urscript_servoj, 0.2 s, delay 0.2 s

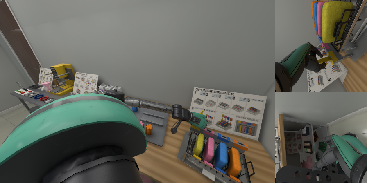R joints -50 -10 30 82 112 -61 -14, 74 -222 701, 55 83 -9, 57 -45 -69, 96, tips 15 -12 123, 21 106 124, 4 106 125, -13 107 122, -28 104 102. L joints 42 67 -59 105 35 -24 -29, 570 283 953, 72 33 -61, -38 92 4, 12, tips 15 -28 124, 15 -66 126, 7 -44 67, -10 -42 58, -22 -41 53. Torso joints 336. Base. Head 63 28. Camera 61 81 1420, 38 79 -49, 89 -45 -4
servoj([-0.8697, -0.1680, 0.5236, 1.4289, 1.9472, -1.0656, -0.2507]) # right
rq_move(0) # right
set_thumb([0.015, -0.012, 0.123]) # right
set_index([0.021, 0.106, 0.124]) # right
set_middle([0.004, 0.106, 0.125]) # right
set_ring([-0.013, 0.107, 0.122]) # right
set_little([-0.028, 0.104, 0.102]) # right
servoj([0.7246, 1.1708, -1.0236, 1.8391, 0.6086, -0.4207, -0.5018]) # left
rq_move(224) # left
set_thumb([0.015, -0.028, 0.124]) # left
set_index([0.015, -0.066, 0.126]) # left
set_middle([0.007, -0.044, 0.067]) # left
set_ring([-0.010, -0.042, 0.058]) # left
set_little([-0.022, -0.041, 0.053]) # left
set_torso([0.336])
set_base([0.000, 0.000, 0.0000])
set_head([1.0985, 0.4880])

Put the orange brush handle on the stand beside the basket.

servoj([-0.8699, -0.1684, 0.5230, 1.4300, 1.9465, -1.0645, -0.2502]) # right
servoj([0.8026, 1.4160, -1.0871, 2.0158, 1.0656, -0.4719, -0.8139]) # left
set_middle([0.007, -0.044, 0.071]) # left
set_ring([-0.010, -0.040, 0.064]) # left
set_little([-0.021, -0.039, 0.059]) # left
set_base([0.000, 0.000, -0.0001])
set_head([1.0962, 0.4880])
